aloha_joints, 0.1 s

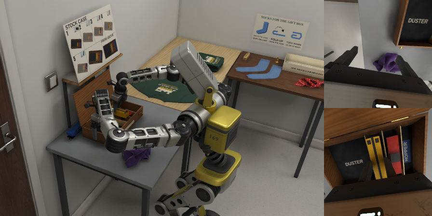R joints 101 -6 -107 49 103 -75 43, 572 49 101, 19 5 -98, 18 -98 -1, 34. L joints 111 64 -99 103 101 -98 39, 424 315 161, 0 0 -100, 0 -100 0, 110. Torso joints 322. Base. Camera -529 1288 1199, 45 -71 -55, -82 -57 6
[1.935, 1.109, -1.720, 1.793, 1.768, -1.709, 0.685, 1.00, 1.770, -0.099, -1.872, 0.853, 1.804, -1.313, 0.745, 0.31, 0.322, 0.000, 0.000, 0.000]

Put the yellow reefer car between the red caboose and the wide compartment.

[1.937, 1.110, -1.719, 1.793, 1.769, -1.710, 0.685, 1.00, 1.752, -0.109, -1.924, 0.855, 1.825, -1.267, 0.750, 0.27, 0.321, 0.000, 0.000, 0.000]
